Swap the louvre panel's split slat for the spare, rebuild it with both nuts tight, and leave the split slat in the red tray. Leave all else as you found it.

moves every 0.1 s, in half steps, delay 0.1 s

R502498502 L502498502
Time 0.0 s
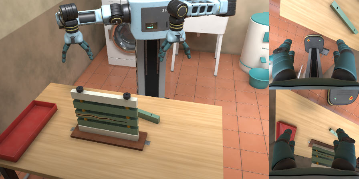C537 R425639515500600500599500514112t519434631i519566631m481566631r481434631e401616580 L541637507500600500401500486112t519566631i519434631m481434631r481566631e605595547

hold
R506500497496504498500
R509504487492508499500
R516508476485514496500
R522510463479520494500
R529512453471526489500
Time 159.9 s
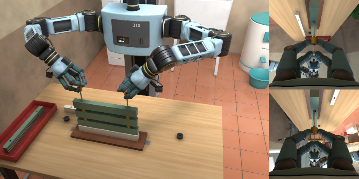C537 R440637452565574482527500596013t518486631i519515631m481508628r481494628e379608533 L484636440434573518473500404014t519515631i519485631m481489630r481511630e579608477

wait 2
R502500504t500507497i500489496m500497499r500503499 L500520502i500506497m500501499r500500499
R502504504t500510496i500485494m500493497r500507497 L500540502t500496498i500508497m500502499r500498499
R500522504 L502562502t500494498i500509497m500503499r500497499
R500540502t500511496i500484494m500492497r500508497 L502570502
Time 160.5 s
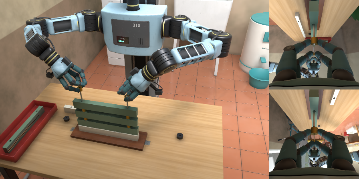C537 R440637452565574482527500596012t518486630i519515631m481507628r481495628e379608534 L484641440434573519473500404014t519515631i519485631m481490629r481510629e579609477

R500560502r500507497 L502560504
R500566502 L500544504
R500558504t500510496i500483493
R500542504 L500508502
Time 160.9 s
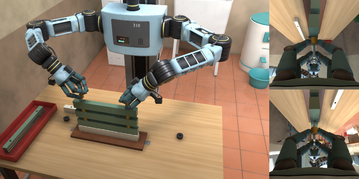C537 R440649452565574482527500596012t518487630i519515631m481507628r481495628e378613534 L484651440434573519473501404013t519514631i519485631m481492629r481508629e580613478

R500522502
hold
hold
hold
R500500502500500502500t500505498i500491497m500496498r500504498 L500500502500500502500t500498499i500505498
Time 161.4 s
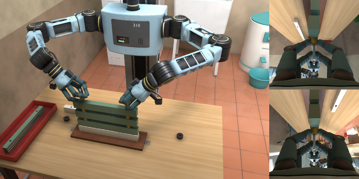C537 R440651452565574482527500596012t518487630i519515631m481507628r481495628e378614534 L484651440434573518473500404013t519514631i519485631m481492629r481508629e580614478

Rt501500500i500501500m500499500r500499500 L500500502500500504500t501500500i500499500
Rt500498500i500502500m500502500r500498500 L500498502500500502500t500502500i500498500m500498500r500502500
R498498502t500496500i500504500m500504500r500496500 L504496502t500504500i500496500m500495500r500505500
R483490508t500489500i500510500m500513501r500487501 L518488496500500498500t500509500i500492500m500489501r500511501
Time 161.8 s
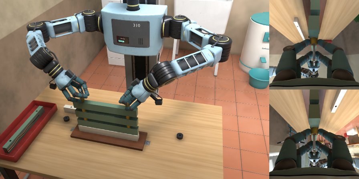C537 R440651452564575482527500596017t519485631i519518631m481508628r481492628e378614534 L484651440433572519473500404017t519516631i519483631m481491629r481509629e581614478

R463480514t500488500i500511500m500515502r500484502 L537480492t500507500i500493500m500488502r500512502
R440466521t500492500i500507500m500514502r500485502 L555474488i500496500m500490502r500510502
R426460526r500490502 L569474487500498498500m500493501
R437466535503500506500m500505501 L578496492497492494500m500496501r500504501
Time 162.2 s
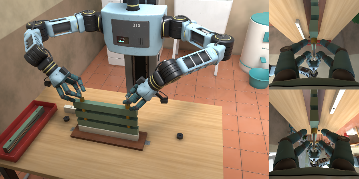C537 R433648454564575482527500596036t519474631i519527631m481522630r481478630e376613537 L490648438434573518474500404030t519523631i519477631m481480630r481520630e583613479

R463482544503500512500i500499500m500503501 L584522499497480486500
R500508560507500523500 L589550506497458476500
R530532575510500533500r500499500e491478525 L592566510498440464500
R545562582515500549500 L588572513501424456500
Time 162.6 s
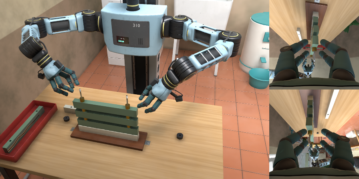C537 R428647464555582484527500596036t519474631i519526631m481525631r481475631e373611545 L507654437441581504494501400030t519523631i519477631m481477631r481523631e595613488

R545588580518500558500 L582572511507416451500
R538610568519500566500 L576572510513412450500e507486509
R532620557519500566500 L571572506519412450500
R527624545516500559500 L573576506525412453500
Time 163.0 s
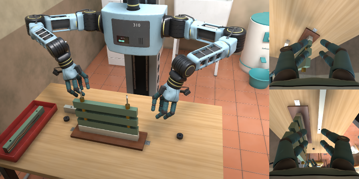C537 R434662475527596492528500596035t519474631i519526631m481526631r481474631e374608543 L520666439465593487538502408030t519523631i519477631m481477631r481523631e600612492

R522618536513500545500 L575578506530416457500
R517598528507500529500 L577582508528426465500
R512574519504500516500 L577580508525440473500
R505542512 L565568509518458484500
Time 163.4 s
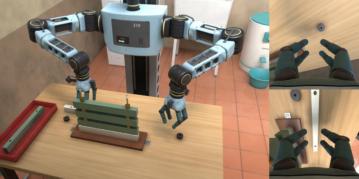C537 R437683481500600500528500596035t519474631i519526631m481526631r481474631e380611531 L535682440495600495579501439030t519523631i519477631m481477631r481523631e597613489

L551550507511476491500
R500504504 L531530505
hold
hold
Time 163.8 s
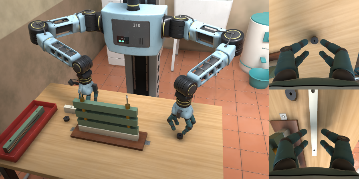C537 R437686482500600500528500596035t519474631i519526631m481526631r481474631e381612530 L542688440499600500585501448030t519523631i519477631m481477631r481523631e598614490

hold
hold
R500512500
R498528500
R498546502500498500500
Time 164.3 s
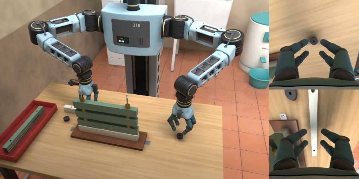C537 R437687482500600500528500596035t519474631i519526631m481526631r481474631e381612530 L542689440499600500585501448030t519523631i519477631m481477631r481523631e598615490

R498556502e507520489
R498552502e509516489
R498538502
R498522502
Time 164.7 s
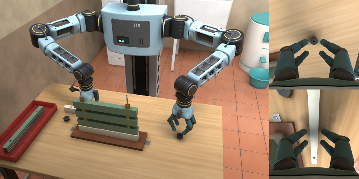C537 R437696482500600500527500596035t519474631i519526631m481526631r481474631e382616528 L542689440499600500585501448030t519523631i519477631m481477631r481523631e598614490

hold
hold
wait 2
Rt500511500i500488500m500489500r500512500
R500500502
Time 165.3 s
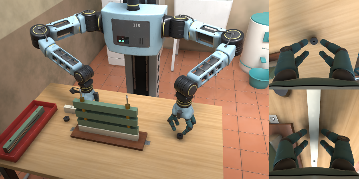C537 R437698482500600500527500596035t519474631i519526631m481526631r481474631e382616528 L542689440499600500585501448030t519523631i519477631m481477631r481523631e598615490

Rt500506501i500495500m500495500r500506500
Rt500505499i500490497m500490497r500509497
Rt500512495i500480491m500480491r500519491
Rt500519491i500469484m500469484r500529485
Rt500519491i500470484r500529484
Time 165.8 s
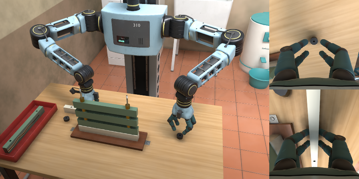C537 R437698482500600500527500596017t519483631i519516631m481516631r481484630e382616528 L542689440499600500585501448030t519523631i519477631m481477631r481523631e598615490

hold
hold
R500476502r500528485
R502450500
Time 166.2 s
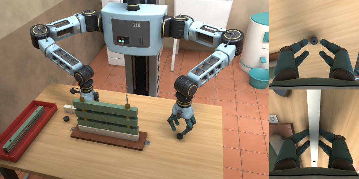C537 R437698482500600500527500596016t519484630i519516631m481516631r481484630e382617528 L542689440499600500585501448030t519523631i519477631m481477631r481523631e598615490

R511410491
R524380479
R543360471
R559350466
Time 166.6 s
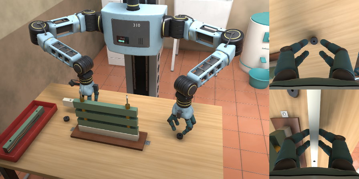C537 R441679479500600500527500596016t519484630i519516631m481516631r481484630e383609527 L542688440499600500585500448030t519523631i519477631m481477631r481523631e598614490

R570348458e556434456
R573348452e571432450
R572352440502498500500
R567356428
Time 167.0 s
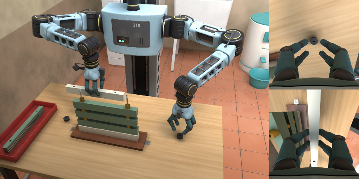C537 R451656472500600500527500596016t519484630i519516631m481516631r481484630e391601522 L542689440499600500585501448030t519523631i519477631m481477631r481523631e598615490

R559368413
R552382402
R540410403
R527440413
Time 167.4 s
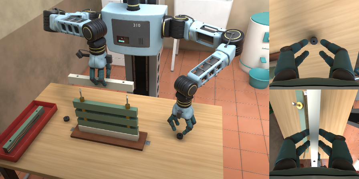C537 R461634456500600502526498596016t519484630i519516631m481516631r481484630e408592513 L542689440499600500585500448030t519523631i519477631m481477631r481523631e598615490

R512480440
R503510468
R497520488
hold
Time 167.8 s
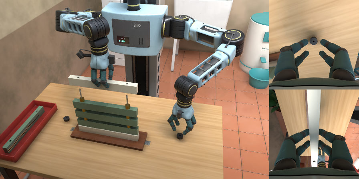C537 R464631446500600502526498596016t519484630i519516631m481516631r481484630e422591508 L542689440499600500585501448030t519523631i519477631m481477631r481523631e598614490

hold
hold
hold
hold
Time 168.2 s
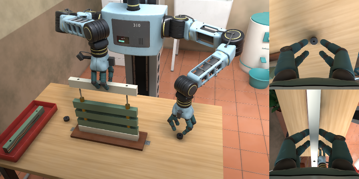C537 R464632446500600501526499596016t519484630i519516631m481516631r481484630e422592508 L542689440499600500585501448030t519523631i519477631m481477631r481523631e598614490

hold
R496498504
R496498504
hold
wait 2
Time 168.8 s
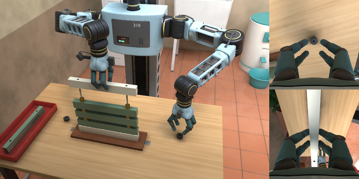C537 R464632446500600501526499596016t519484630i519516631m481516631r481484630e422592508 L542689440499600500585501448030t519523631i519477631m481477631r481523631e598615490

R496504502
R496508502
R496512502
R498512504
R498512504
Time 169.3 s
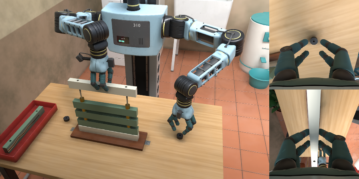C537 R463633446500600501526499596016t519484630i519516631m481516631r481484630e421592508 L542689440499600500585501448030t519523631i519477631m481477631r481523631e598615490

R498512504
R498510502
R498508502
R498504504
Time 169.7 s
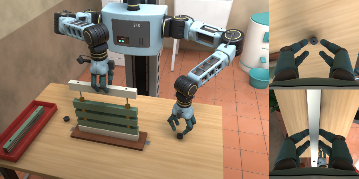C537 R463636446500600501526499596016t519484630i519516631m481516631r481484630e421593508 L542689440499600500585501448030t519523631i519477631m481477631r481523631e598615490

R498502504
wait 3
R498500502
R498502502
R498516502
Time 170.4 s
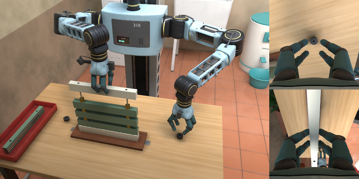C537 R463636446500600501526499596016t519484630i519516631m481516631r481484630e420594508 L542689440499600500585501448030t519523631i519477631m481477631r481523631e598615490

R498528504
R498542504
R498548504
R498542504
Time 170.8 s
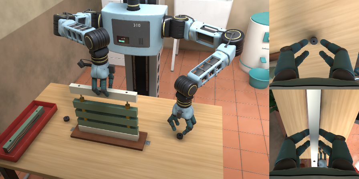C537 R463641446500600501526499596016t519484630i519516631m481516631r481484630e419595507 L542689440499600500585501448030t519523631i519477631m481477631r481523631e598615490

R500528502
R498514502
hold
R498502504
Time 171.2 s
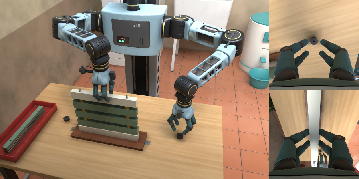C537 R463646446500600501526499596016t519484630i519516631m481516630r481484630e418598507 L542689440499600500585501448030t519523631i519477631m481477631r481523631e598614490

hold
hold
hold
R498502502500500502500t500514494i500477489m500478490r500521491
Rt500505498i500492497m500492497r500507497
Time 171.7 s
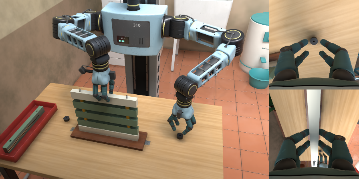C537 R463647446500600501526499596016t519484630i519516631m481516630r481484630e418598507 L542689440499600500585501448030t519523631i519477631m481477631r481523631e598615490

R498500502t500499500i500501500m500501500r500499500
R498496502500500498500t500497500i500503500m500503500r500497500
R498478502t500496500i500504500m500504500r500496500
R498454504
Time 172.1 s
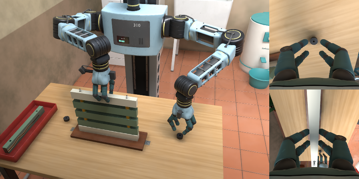C537 R463646446500600501526499596021t519482630i519519631m481519631r481481630e418598507 L542689440499600500585501448030t519523631i519477631m481477631r481523631e598615490

R495426509500498500500
R490412517500494500500t500498500i500502500m500502500r500498500
R476420535500488500500i500502500m500502500
R459444553500478500500i500502500
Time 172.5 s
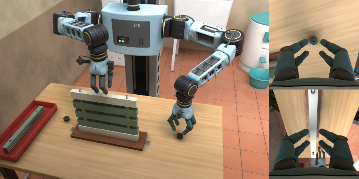C537 R463634447500600501524499597026t519479630i519521631m481521631r481479630e419594508 L542689440499600500585501448030t519523631i519477631m481477631r481523631e598615490

R438482575500464500500t500499501r500499501
R421512589500448500500m500501500
R412542594500432500500
R411560592502422500500r500499500
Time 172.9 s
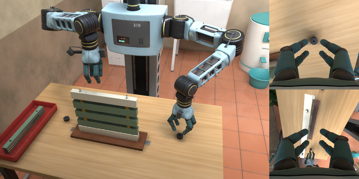C537 R452631459500600500502500600029t519477631i519523631m481522631r481477631e405591514 L542689440499600500585501448030t519523631i519477631m481477631r481523631e598615490

R414574584502414500500e401542567
R417582573502410502500
R418588563502406502500
R419594553502406500500
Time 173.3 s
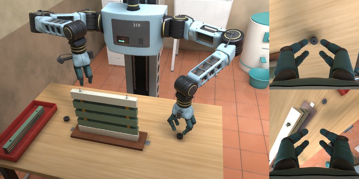C537 R436646474499600500447500585029t519477631i519523631m481523631r481477631e384600529 L542689440499600500585501448030t519523631i519477631m481477631r481523631e598615490

R418600543502408500500
R419604533502410500500
R418612521500416500500
R420616509500422500500
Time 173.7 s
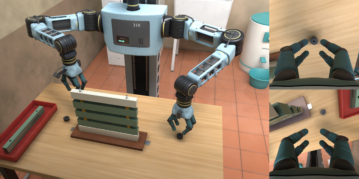C537 R422664479500600500411500545029t519477631i519523631m481523631r481477631e375610540 L542688440499600500585501448030t519523631i519477631m481477631r481523631e598615490

R423618494500436500500
R430614481500450500500e495534509
R445596474498468500500
R461570474498482502500
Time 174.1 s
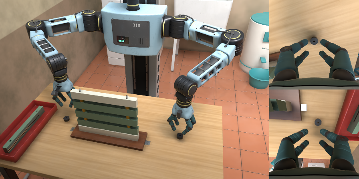C537 R411681478500600501401500516029t519477631i519523631m481523631r481477631e373615543 L542688440499600500585501448030t519523631i519477631m481477631r481523631e598615490

R478538484
R491516493
hold
hold
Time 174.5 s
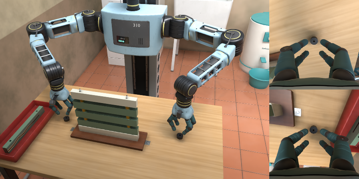C537 R407689475500600500401500511029t519477631i519523631m481523631r481477631e374618542 L542689440499600500585501448030t519523631i519477631m481477631r481523631e598615490

hold
hold
hold
R504498500
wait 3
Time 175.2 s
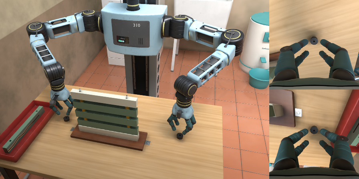C537 R407688474499600500401499511029t519477631i519523631m481523631r481477631e374618542 L542689440499600500585501448030t519523631i519477631m481477631r481523631e598615490

R500498502
hold
R500500502 L500502502
R500512500 L500512502
R500528500 L500528502
R498546500 L500544502
R498554500498500498500 L500554502
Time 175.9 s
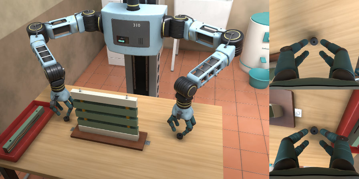C537 R407690474500600500401499511029t519477631i519523631m481523631r481477631e374619541 L542691440499600500585501448030t519523631i519477631m481477631r481523631e597615490

R498550500 L500550504500500498500
R500538500 L500538504
R500522502 L500520502
hold
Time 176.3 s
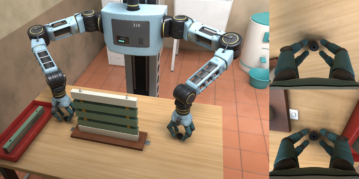C537 R407699474500600500401500511029t519477631i519523631m481523631r481477631e375622540 L542699440500600500585500448030t519523631i519477631m481477631r481523631e596618488

hold
R500500502500502500500
hold
hold
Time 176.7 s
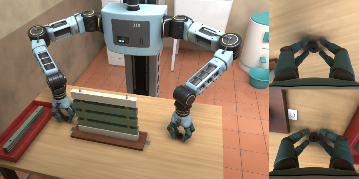C537 R407700474500600500401500511029t519477631i519523631m481523631r481477631e375622540 L542700440500600500585500448030t519523631i519477631m481477631r481523631e596618488

Rt500506500i500494500m500495500r500506500 L500500502t500494500i500507500m500506500r500494500
R500500502500498502500t500512500i500488500m500489500r500512500 L498502502t500488500i500513500m500512500r500488500
Rm500489500
Rt500503499i500496499m500496499r500504499 Lt500498500i500505499m500505499r500495499
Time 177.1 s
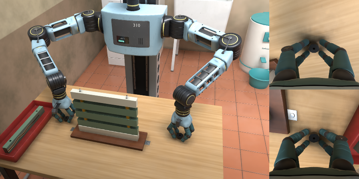C537 R407700474500600500401500512020t519482631i519519631m481519631r481481631e375623540 L542700440500600500585500448021t519519631i519482632m481481631r481519631e596618488

R500498502500500500500t500506498i500491497m500491497r500509497 Lt500494498i500510496m500510496r500490496
Rt500502500i500498500m500499500r500502500 Lt500498500i500503499m500502499r500497499
Rt500505499i500494499m500494499r500506499 Lt500494499i500508498m500507498r500493498
Rt500506498i500492497m500492497r500509497 Lt500494498i500510496m500508497r500491497
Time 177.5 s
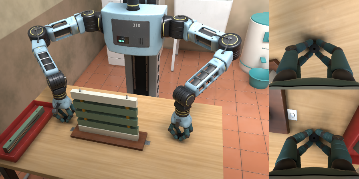C537 R407700474500600500401500511004t519490630i519510630m481511629r481489630e375623540 L542701440500600500585500448004t519511630i519491630m481491629r481510630e595618488

R500500502t500508496i500489495m500489495r500511495 Lt500493497i500512495m500510496r500489496
Rt500507497m500490496 Lt500494497m500510496
Lm500508497
Li500507497m500506498
